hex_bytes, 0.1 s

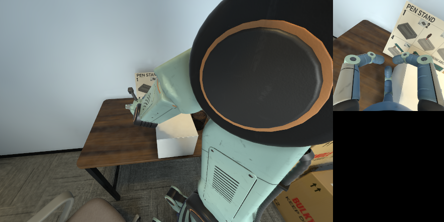R -140 409 499, -30 49 82, 95 19 23, 21, tips 0 -19 133, 16 9 132, -16 9 133. Base. Head -58 42. Camera 1384, 0 67 74, 100 0 0

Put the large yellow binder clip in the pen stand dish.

6DA7417F384675D7FDDA8800800800800800800800800800800800800800800
